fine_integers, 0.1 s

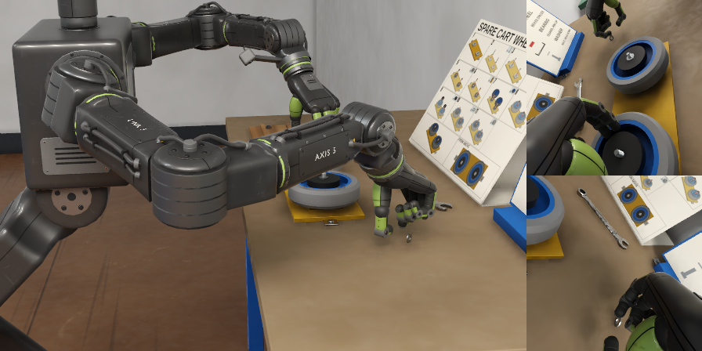R 510 -248 11, 1 1 -100, 74 67 2, 13, tips 17 27 106, 17 67 108, 6 43 75, -10 40 66, -21 39 59. L 425 103 56, -2 0 -100, -50 87 0, 62, tips 15 -8 125, 24 -86 125, 6 -85 126, -10 -43 57, -22 -42 51. Base. Camera 200 -1458 508, 8 95 -31, 100 -9 -2
51031,-24795,1083,12693,28669,248,1269,1678,2733,10610,1722,6671,10796,633,4335,7455,-982,4013,6598,-2125,3917,5946,42521,10294,5610,8099,-30176,-2,6204,1460,-836,12471,2382,-8567,12547,628,-8513,12579,-1002,-4267,5660,-2191,-4156,5135,0,0,0

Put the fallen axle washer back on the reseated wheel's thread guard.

51038,-24785,1082,12692,28671,251,1273,1671,2715,10612,1698,6671,10787,629,4334,7464,-984,4011,6605,-2093,3883,5885,42529,10289,5611,8098,-30175,14,6461,1460,-736,12471,2381,-8730,12542,624,-8666,12577,-1002,-4067,6260,-2191,-4056,5435,-14,8,-1
